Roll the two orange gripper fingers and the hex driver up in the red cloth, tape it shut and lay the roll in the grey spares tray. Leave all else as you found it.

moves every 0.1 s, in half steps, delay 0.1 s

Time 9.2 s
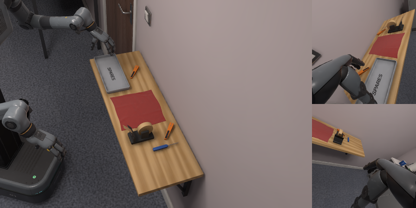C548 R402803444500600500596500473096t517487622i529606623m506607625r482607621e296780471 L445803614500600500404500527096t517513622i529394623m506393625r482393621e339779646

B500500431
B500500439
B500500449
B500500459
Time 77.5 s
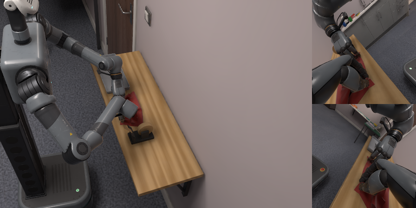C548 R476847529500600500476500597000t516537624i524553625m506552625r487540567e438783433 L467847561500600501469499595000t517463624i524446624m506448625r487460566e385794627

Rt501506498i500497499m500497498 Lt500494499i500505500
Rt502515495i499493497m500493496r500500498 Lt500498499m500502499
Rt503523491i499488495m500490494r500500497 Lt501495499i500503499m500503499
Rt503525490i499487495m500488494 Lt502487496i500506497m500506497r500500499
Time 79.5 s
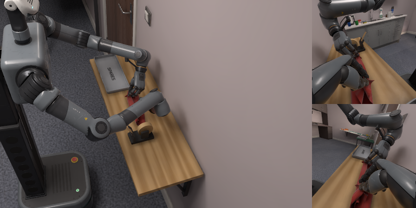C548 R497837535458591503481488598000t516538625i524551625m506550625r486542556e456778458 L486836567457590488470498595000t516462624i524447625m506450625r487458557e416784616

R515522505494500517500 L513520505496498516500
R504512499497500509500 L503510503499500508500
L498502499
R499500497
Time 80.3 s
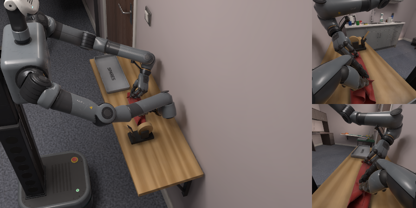C548 R501841536446584499483490598000t516538625i524551625m506550625r486542556e460774475 L489840568446583485470497595000t516462624i524447625m506450625r486457557e425780608

hold
hold
R496488499 L496490499
R492478497 L492478497
R491474497 L491474497
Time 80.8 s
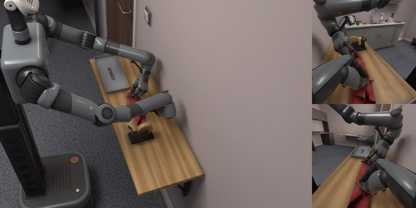C548 R500840536446584499482490598000t516538625i524551625m506550625r486542556e460775474 L489839568446583485470497595000t516461624i524447625m506450626r486457557e424780609

R489476496 L491476497
R492484497 L494486500
hold
L500500500499500502500
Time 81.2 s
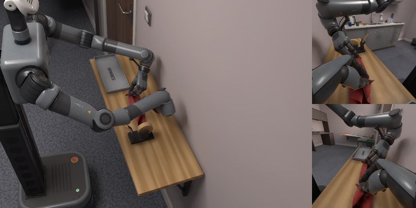C548 R499835535446584499483490598000t516538625i524551625m506550625r486542556e459775468 L487834567447583486470497595000t516461624i524447625m506450626r486457557e422781612

hold
hold
L500498500
Lt502490496i500504498m500503497r500501502
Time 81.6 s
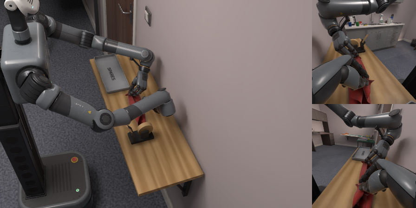C548 R499835535446584499483490598000t516538625i524551625m506550625r486542556e459775468 L487834567446583485470497595000t516461624i524447625m506450626r486457557e422781612

Lt501501499i501494500m500493499r500501505
Lt501509499i501489499m500486499r500502509
Lt500511500i501488500m500486500r500502507
Li501493499m500491500r500501505
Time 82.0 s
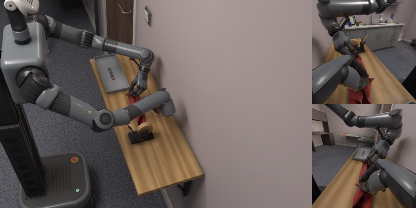C548 R499835535446584499483490598000t516538625i524551625m506550625r486542556e459775468 L487834567446583485470497595004t517463623i525442625m506443624r487459562e422781612

Li500498500m500497500
hold
L500496500
L498482499501498498500
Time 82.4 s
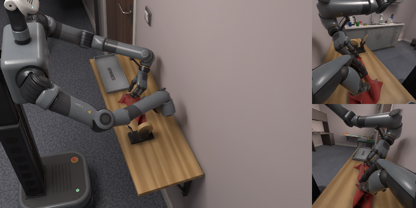C548 R499835535446584499483490598000t516538625i524551625m506550625r486542556e459775468 L487834567446583485470497595020t516471624i525435625m506435624r487460567e422781612

R500500500 L499466497499494497500
L495468496496484494500
L489478494493476491500
L485486495493470489500
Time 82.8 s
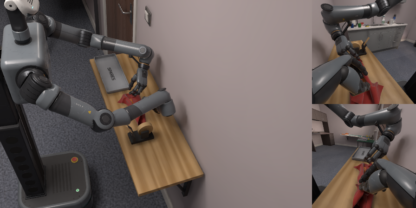C548 R499835535446584499483490598000t516538625i524551625m506550625r486542556e459775468 L487829566449584482465499594020t516472624i525435625m506435624r487460567e419782615

L483490494492466487500
L484494492492466487500
L484496492491468488500
L484496492491468488500
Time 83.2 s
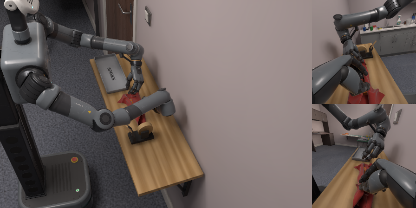C548 R499835535446584499483490598000t516538625i524551625m506550625r486542556e459775468 L484827565463587467444508582020t516472624i525435625m506435624r487460567e404789623

L482498491492466487500
L481500489492466487500e426522511
L479504488492468487500
L477510487492468487500
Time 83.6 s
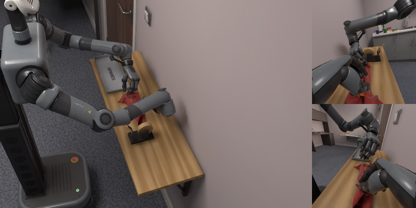C548 R499835535446584499483490598000t516538625i524551625m506550625r486542556e459775468 L481826562481587455426518565020t516472624i525435625m506435624r487460567e388794626

L474516484492468487500
L472518483492468487500
L472518483491468488500
L478516485493474489500
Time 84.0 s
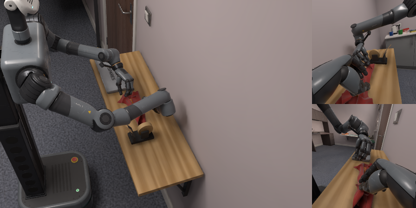C548 R499835535446584499483490598000t516538625i524551625m506550625r486542556e459775468 L477829559502585448415529545020t516472624i525435625m506435624r487460567e371800623

L483512489496482492500
L491508495499490497500
hold
L500500500500500500500
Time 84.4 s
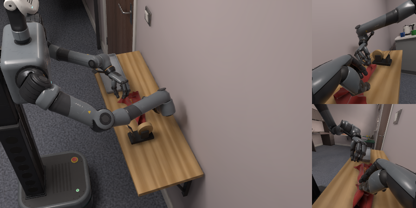C548 R499835535446584499483490598000t516538625i524551625m506550625r486542556e459775468 L474831557514583446412535531020t516472624i525435625m506435624r487460567e360804616

L500500500
Lt501500500i500499500
Lt515494500i501487501m500495502r500500501
Lt538478492i503464498m500478505r500501516
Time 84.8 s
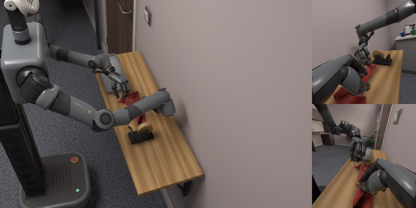C548 R499835535446584499483490598000t516538625i524551625m506550625r486542556e459775468 L474831557514583446412535531021t518472624i525434625m506434624r487460567e360804616

Lt548459478i506441486m500445499r499474547
Lt535447463i506442476m500425479r494423545
Lt503445458i504463477m500440473r492403514
Lt489464472i502482484r493428487
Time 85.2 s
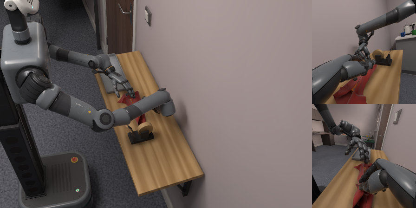C548 R499835535446584499483490598000t516538625i524551625m506550625r486542556e459775468 L474831557514583446412535531040t573424595i532369609m506366618r484411621e360804616

Lt490485489i501496496m500495495r497470483
Lt495499500i499507507m500507506r499490491
Lt497513508i496538525m500547521r502519511
Lt490526512i493569526m500589503r507570513
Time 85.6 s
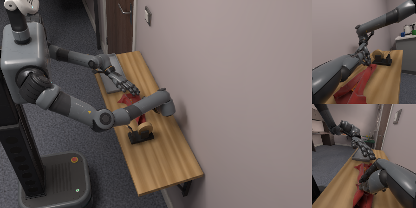C548 R499835535446584499483490598000t516538625i524551625m506550625r486542556e459775468 L474831557514583446412535531023t560400577i532366605m506356610r479360602e360804616

Lt479539509i492578513m500591465r508594480
Lt467545497i495552501m500554455r505571454
Lt474532494i498525496m500516470r502528455
Lt485517496i499507498m500503491
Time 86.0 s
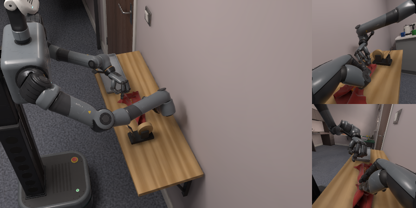C548 R499835535446584499483490598000t516538625i524551625m506550625r486542556e459775468 L474831557514583446412535531000t536445587i524449625m506455584r487458580e360804616

Lt492503495i500502500m500501494r500500493
L500500500501500498500t498502499i500502500m500500495r500500497
R496494499 L501502496506502494500t499501499i500499501
R492488497 L502504490515504488500t499501499i500501500
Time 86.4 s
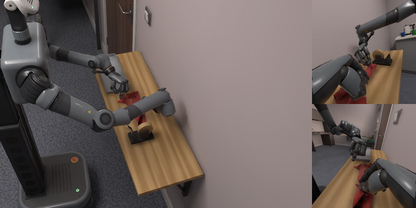C548 R499835535446584499483490598000t516538625i524551625m506550625r486542556e459775468 L474831557515583447412536531000t525456582i524450625m506456575r487459567e360804616

L503506486522508480500t499500498i500503499
L502508484525508477500i500502499
L504510484528508476500t499500499i500502499
L504510482528508476500
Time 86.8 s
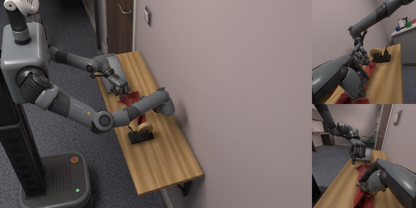C548 R498834535446584499483490598000t516538625i524551625m506550625r486542556e459776466 L475833554525588460419542542000t524456581i524453624m506456575r487459567e360804615

L502512482528510476500i500499500
L502512482528510476500
L502510484528508476500
L502512484528508476500
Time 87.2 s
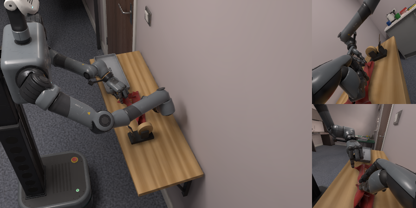C548 R498834535446584499483490598000t516538625i524551625m506550625r486542556e459776466 L476836551538589477430545556000t524457581i523453624m506456575r487459567e360806612

L502512484530508477500
L504512482528508476500
L502512482528510476500
L502512484528510476500
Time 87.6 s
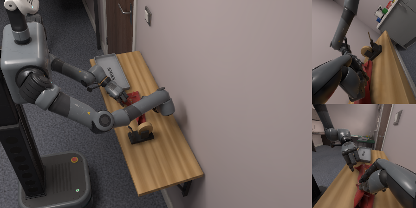C548 R498834535446584499483490598000t516538625i524551625m506550625r486542556e459776466 L477838548553585492442542570000t524457581i523453624m506456575r487459567e358808607

L503514486528508476500
L504514484528508476500
R498500499 L504514482528508476500
L508516484526508475500
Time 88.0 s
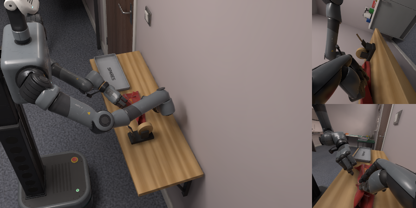C548 R498834535446584499483490598000t516538625i524551625m506550625r486542556e459776466 L479840546567574506454536581000t524457581i523453624m506456575r487459567e357809602

L517518487519508482500
L526520492512504490500
L534514500506502494500
L533506503
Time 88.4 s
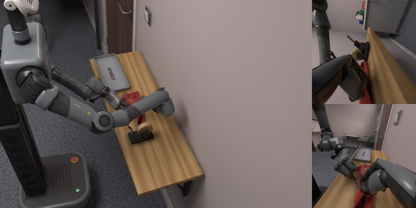C548 R498834535446584499483490598000t516538625i524551625m506550625r486542556e459776466 L483844544575565512461529587000t524457581i523453624m506456575r487459567e358811597

L518500502
hold
hold
hold
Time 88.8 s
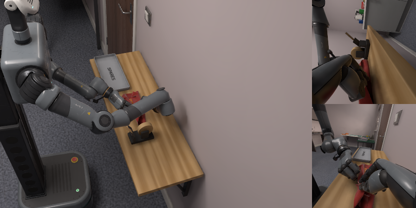C548 R498834535446584499483490598000t516538625i524551625m506550625r486542556e459776466 L487844544576564512462529588000t524457581i523453624m506456575r487459567e363811597

hold
L500494513
L497490526
L494490534
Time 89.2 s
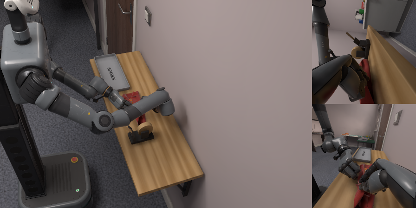C548 R498834535446584499483490598000t516538625i524551625m506550625r486542556e459776466 L487844545576564512462529588000t524457581i523453624m506456575r487459567e362811598

L491492537
L493492538
L495494538
L499492538
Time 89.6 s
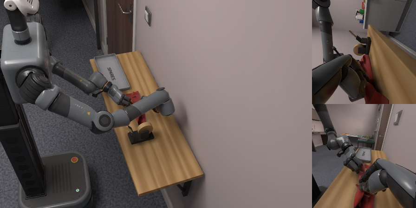C548 R498834535446584499483490598000t516538625i524551625m506550625r486542556e459776466 L485842553576564512462529588000t524457581i523453624m506456575r487459567e361808605

R502500501 L505492540
R508504503 L512494536
R513510505 L518496532
R515516505 L522498527
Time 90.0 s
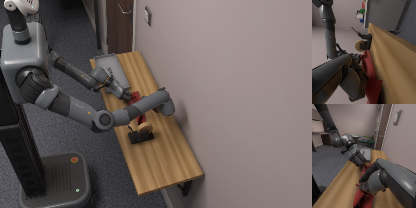C548 R499834535446584499483490598000t516538625i524551625m506550625r486542556e459775467 L486840561576564511462529588000t524457581i523453624m506456575r487459567e361805613

R513520505 L527500520
R512522502 L528504517
R508522501 L525502513
R504514501 L514500507
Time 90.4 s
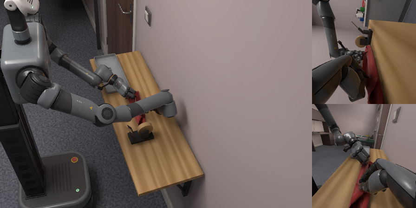C548 R501839536446584499483490598000t516538625i524551625m506550625r486542556e460774474 L492841566576564512462529588000t524457581i523453624m506456575r487459567e366804617

L504500501
hold
hold
hold
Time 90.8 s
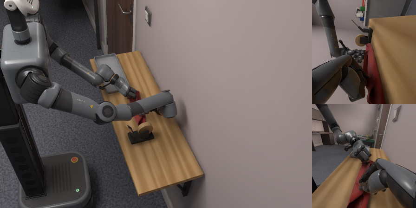C548 R502840536446584499483490598000t516538625i524551625m506550625r486542556e461774477 L493841566576564512462529588000t524457581i523453624m506456575r487459567e368803617

hold
Ri499492497 L504500501496500505500
Rt502510496i500499499m500499498r500500502 L506500502490502509500
R502498501t501495499i501512501m500512500r500498506 L507500505484504514500
R506498502t501485499i502519501m500521500r500499507 L508500507481504517500
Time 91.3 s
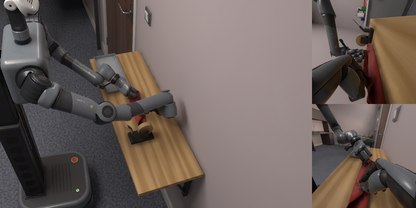C548 R502840536446584499483490598000t516537625i524551625m506550625r486542557e461774477 L494841566574567509462531587000t523457581i523453624m506456575r487459567e370802620

R508494503t501482500i502519500m500520500 L510500508479504518500
R509490503t500488500i501513499r500499505 L512500507479504516500
R511484504i501505499m500504500 L509498505484504514500
R512478502 L505498504490502511500
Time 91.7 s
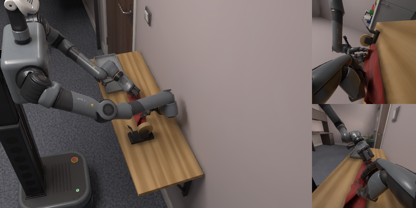C548 R503839536446584499483490598032t517522624i526571626m506571624r487541564e461772479 L495841567566575496460539583000t523457581i523453624m506456575r487459567e378794629

R510470502r500500501 L501500503494500506500
R508466501500502500500
R502478501499508496500e499506451
R496492501499516491500e489518426
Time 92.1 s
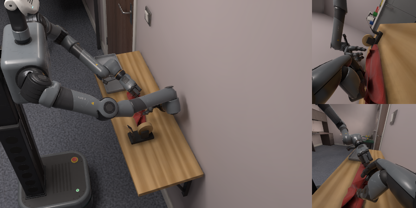C548 R506833537446584499483490598035t517521624i526572625m506572625r487540567e463770479 L496841568562578492458541581000t523457581i523453624m506456575r487459567e381791632

R492498499500526489500 Li500498501
R490498498500530487500
R489500500500532487500 L501500498i500499500
R489500502499534485500 Li500501500
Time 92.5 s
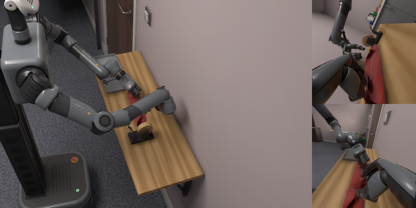C548 R505832537454588507499492600035t517521624i526572625m506572625r487540567e459775462 L496841568562578492458541581000t523457581i524452624m506456575r487459567e381791632

R489500502499534485500
R489500502499532485500
R489500502501532485500
R488500504501534485500
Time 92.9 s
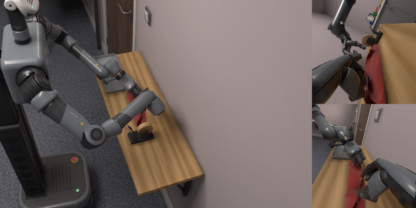C548 R503832538467593516522491597035t517521624i526572625m506572625r487540567e452778447 L496841567562578492458541581000t523456581i523453624m506456575r487459567e382791632

R488500504499534485500
R488502504499532485500
R488502504499532485500
R489500502499532485500
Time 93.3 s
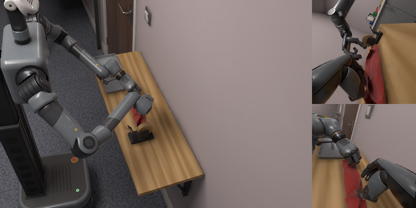C548 R501832539482596522544488589035t517521624i526572625m506572625r487540567e444779438 L496841567562578492458541581000t523456581i523453624m506456575r487459567e382791632

R488500504499532485500
R487502506499534485500
R487502506499534485500
R490502505500534483500
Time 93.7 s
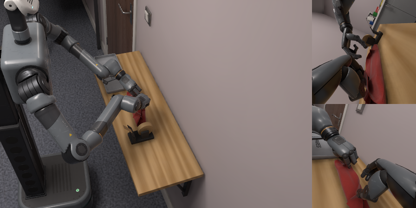C548 R499832540496597524560483578035t517521624i526572625m506572625r487540567e435787436 L496841567562578492458541581000t523456581i523453624m506456575r487459567e382791632

R492502504500534483500
R490504503499534485500
R490504505497534484500
R490504505497534484500e443544545
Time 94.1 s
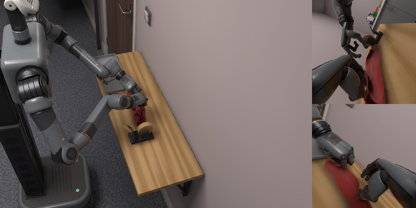C548 R497832541515596523577474559035t517521624i526572625m506572625r487540567e421799441 L496841568562578492458541581000t523456581i523453624m506456575r487459567e382791632

R487506506497534484500
R485510507498532487500
R479514510498524489500
R479516510498516493500
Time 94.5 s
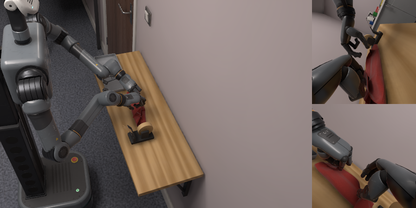C548 R495833542531594517585465539035t517521624i526572625m506572625r487540567e409808451 L496841567562578492458541581000t523456581i523453624m506456575r487459567e382791632

R487512506
hold
hold
hold
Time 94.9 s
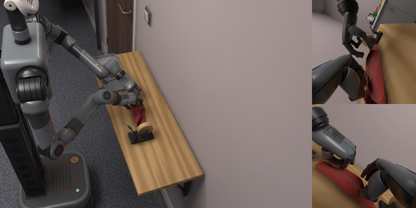C548 R492835544535593514587463533035t517521624i526572625m506572625r487540567e404810455 L496841568562578492458541581000t523456581i523453624m506456575r487459567e382791632

hold
hold
R509516499
R522532497
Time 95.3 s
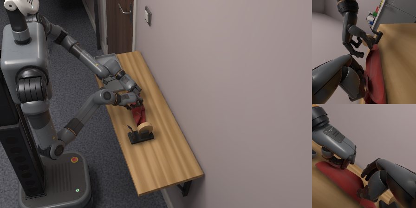C548 R492835544535593514587463533035t517521624i526572625m506572625r487540567e404810455 L496841568562578492458541581000t523456581i523453624m506456575r487459567e382791632

R535528498
R541516498
R544508497
R543504494
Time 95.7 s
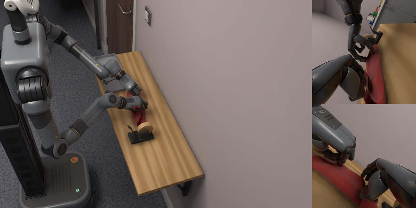C548 R500840543534593513587463533035t517521624i526572625m506572625r487540567e408809457 L496841568562578492458541581000t523456581i523453624m506456575r487459567e382791632

R537502486
R535500479e521490489
R535492479e524490487
R533484484e524490492
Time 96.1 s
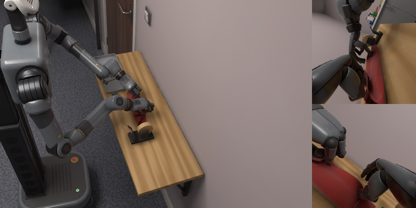C548 R508841540534593514587463533035t517521624i526572625m506572625r487540567e413808456 L496841568562578492458541581000t523456581i523453624m506456575r487459567e382791632

R524470492e522492493
R513456492e518492492
R498450489e508492484
R485448482e498494476
